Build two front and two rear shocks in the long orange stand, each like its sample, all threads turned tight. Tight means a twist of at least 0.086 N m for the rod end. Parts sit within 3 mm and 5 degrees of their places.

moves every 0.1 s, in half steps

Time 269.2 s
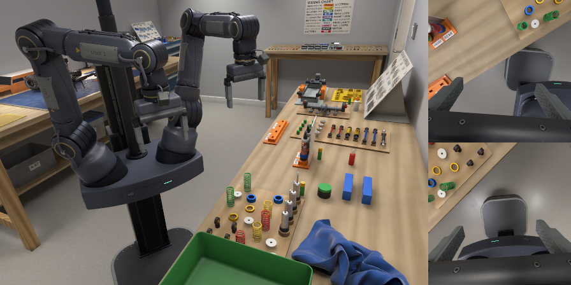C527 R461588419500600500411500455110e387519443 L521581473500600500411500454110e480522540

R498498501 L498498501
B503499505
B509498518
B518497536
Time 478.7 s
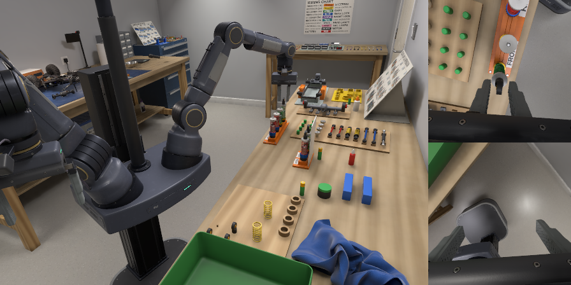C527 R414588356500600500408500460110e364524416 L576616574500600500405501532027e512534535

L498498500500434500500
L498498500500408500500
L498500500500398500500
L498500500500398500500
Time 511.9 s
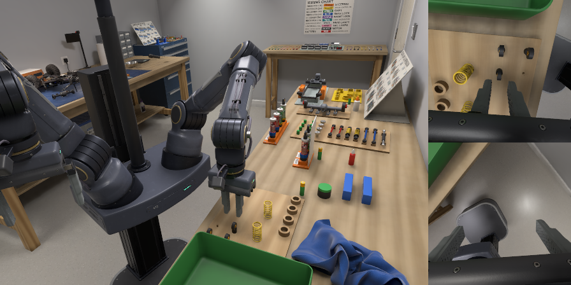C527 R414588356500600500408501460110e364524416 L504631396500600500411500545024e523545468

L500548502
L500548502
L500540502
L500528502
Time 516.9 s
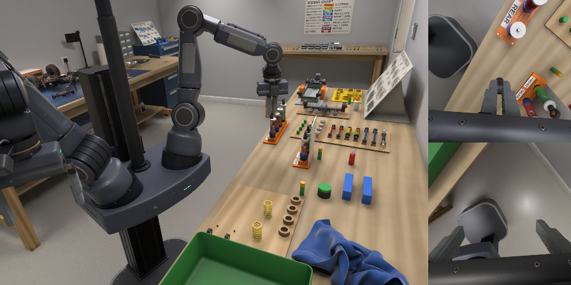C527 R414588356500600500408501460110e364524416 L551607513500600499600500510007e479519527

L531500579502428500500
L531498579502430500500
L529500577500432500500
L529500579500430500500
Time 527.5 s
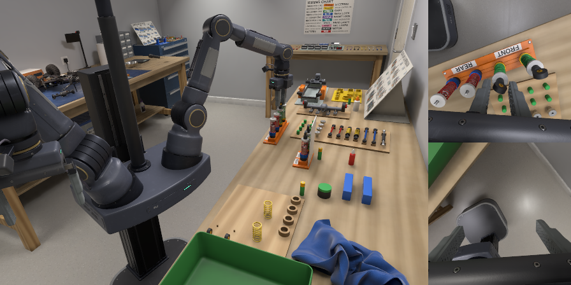C527 R414588356500600500408500460110e364524416 L569616560500600500571500570027e502527534

L498500500500392500500
L498500500500390500500
L498498500500412500500e498500502
L498498500500446498500
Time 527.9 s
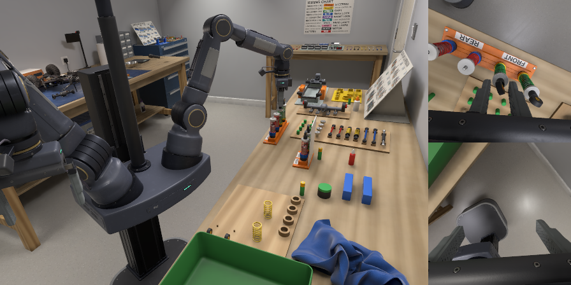C527 R414588356500600500408500460110e364524416 L569616560500600500508500600027e502527533

L498498502500474498500
L500498500500482500500
L500498500500484500500
L498500500500484500500
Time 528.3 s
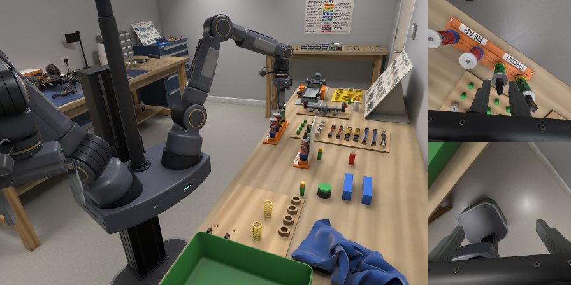C527 R414588356500600500408500460110e364524416 L569616560500600500494500600027e502527533

L498500500500484500500
L498498500500484500500
L498498500500482500500
L498498500500482500500
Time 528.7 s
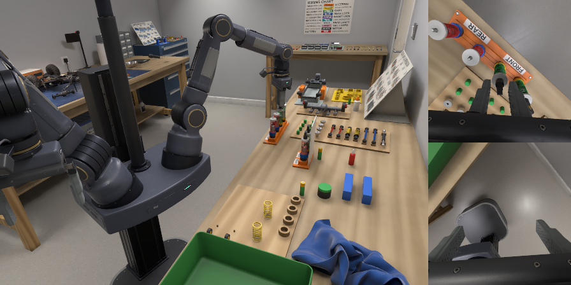C527 R414588356500600500408500460110e364524416 L569616560500600500480500598027e502527532

L498500500500484500500
L498502500500484500500e510498486
L498500500500484500500e517496470
L500496498500488500500
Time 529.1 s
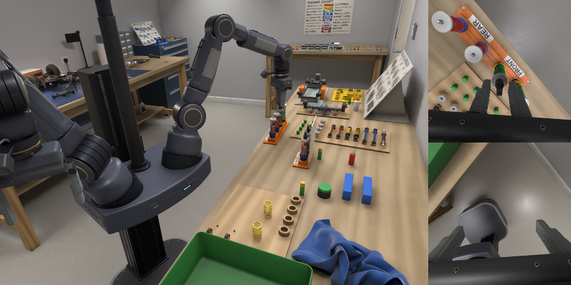C527 R414588356500600500408500460110e364524416 L569616559500600500469500595027e504527529

hold
hold
L498498502500500500473
hold
hold
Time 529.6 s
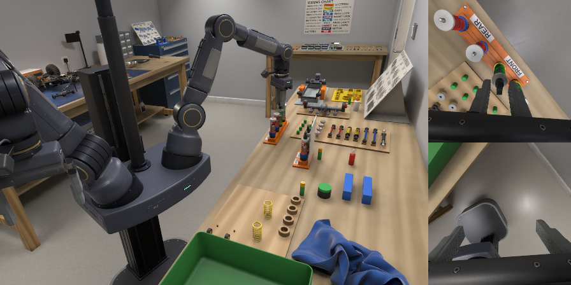C527 R414588356500600500408500460110e364524416 L569616560500600500467500595026e504526529

hold
hold
hold
L498500500500502500500
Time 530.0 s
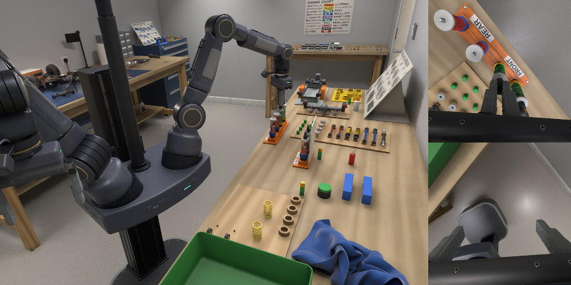C527 R414588356500600500408500460110e364524416 L569616560500600500468500595007e504527529

L498500500500532500500
L498500500500574500500
L498500500500596500500
L498500500500602500500
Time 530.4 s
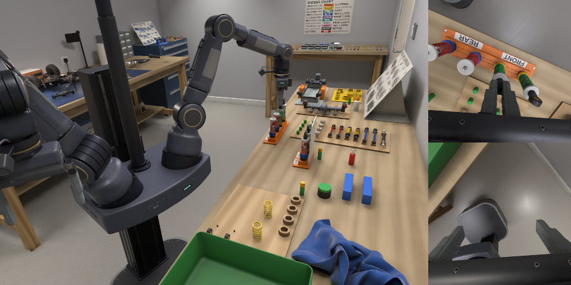C527 R414588356500600500408500460110e364524416 L569616560500600500522500598007e504526529

L500500500500602500500
L500500500500604500500
L498500500498604500500
L498500500498604500500
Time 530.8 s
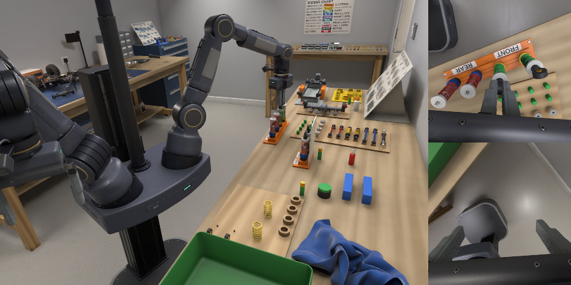C527 R414588356500600500408500460110e364524416 L569616560500600500585500553007e503527530

L498500500500604500500
L498500498500604500500
L498500498498604500500
L498500500498602500500
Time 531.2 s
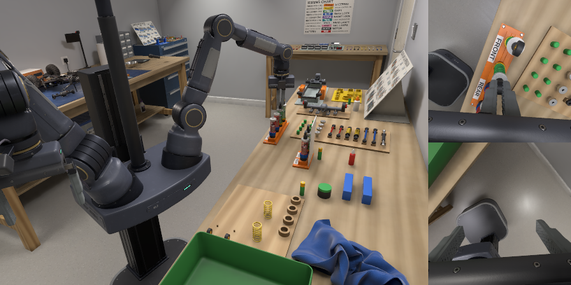C527 R414588356500600500408500460110e364524416 L569616560501600500597500477007e503527530

L498500500500602500500
L498500498500602500500
L498500498500602502500
L498500500500602502500
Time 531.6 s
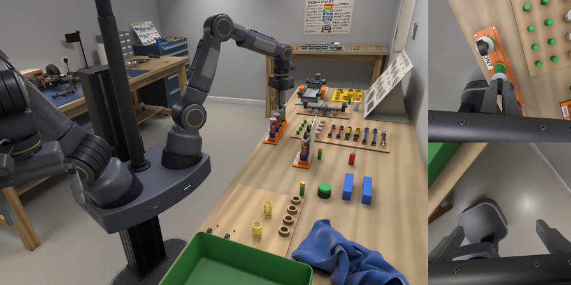C527 R414588356500600500408500460110e364524416 L569616560501600501553500415007e502527531

L498500500498602502500
L498500500498604502500
L498500500500604500500
L496500500500604500500
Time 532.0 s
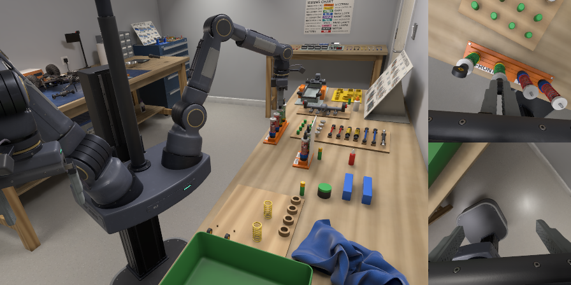C527 R414588356500600500408500460110e364524416 L569616560501600500477500403007e502527532

L496500500500602500500
L498500500500602500500
L498502500500604502500
L498502500500604502500
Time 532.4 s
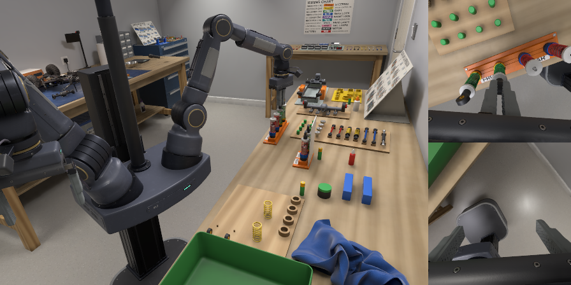C527 R414588356500600500408500460110e364524416 L569616560500600500415500447007e502527533

L498502500500604500500e496502512
L498502500500602500500
L498502500500604500500
L498502500500604500500
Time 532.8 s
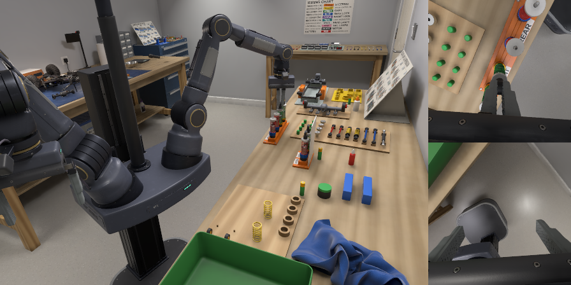C527 R414588356500600500408500460110e364524416 L569616559500600500402500522007e501527534

L498502500500602500500
L498502500500604500500
L498502500500576500500
L498502500500544500500
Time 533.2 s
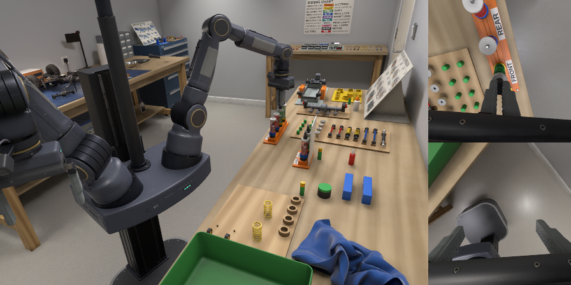C527 R414588356500600500408500460110e364524416 L569616559500600500436500577007e501527535

L500502500500526500500
L500502500500520500500
L500502500500520500500
L498502500500520500500
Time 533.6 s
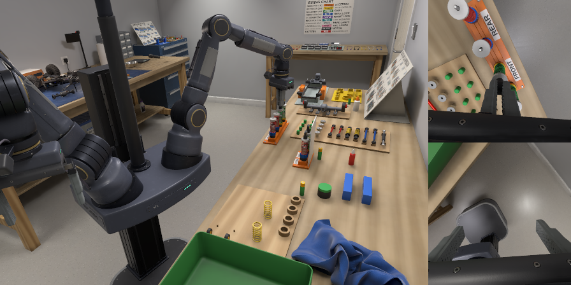C527 R414588356500600500408500460110e364524416 L569616559500600500449500586007e501527535

L498502500500520500500e496504510
L498504500498520500500e489510528
L498504500498518500500e485516544
L498504500500518500500e483518550
